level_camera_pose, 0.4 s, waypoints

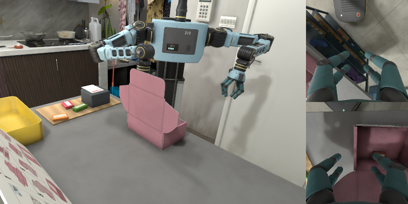R -30 384 882, -4 100 -6, 74 -1 -68, 71, tips 18 -44 131, 19 44 131, -19 44 131, -19 -44 131. L 436 373 1014, -20 97 -10, 98 21 5, 33, tips 18 25 131, 19 -25 131, -19 -25 131, -19 24 131. Base. Camera 1334, 3 40 91, 100 -8 0
R492596471496600494574499432071t500500500i500500500m500500500r500500500 L609593503480597490598521505033t500500500i500500500m500500500r500500500 B500500500

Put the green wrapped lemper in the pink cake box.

R470596495499600499577500437071 L609593503480597490598521505034m500500501
